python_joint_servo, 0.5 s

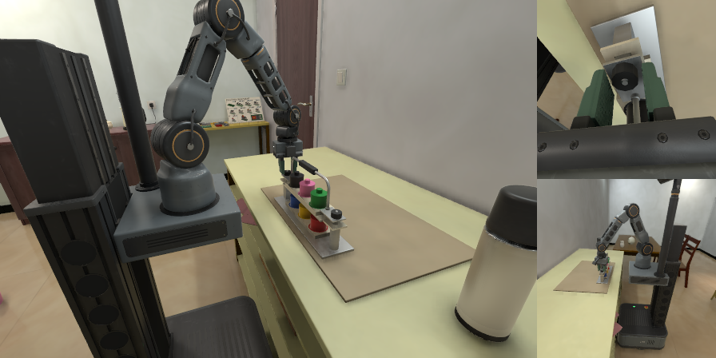R joints -21 21 124 -2 36 -60, 403 129 888, 0 -3 -100, 99 -12 0, 33. Torso joints 486. Base. Camera 90 -632 1181, 28 89 -37, 95 -31 -4
arm.servo_j([-0.372, 0.363, 2.163, -0.043, 0.632, -1.042])
arm.gripper.move(0.033)
torso.move(0.486)
base.move(0.000, 0.000, 0.000)

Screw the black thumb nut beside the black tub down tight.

arm.servo_j([-0.372, 0.355, 2.175, -0.050, 0.608, -1.744])
arm.gripper.move(0.022)
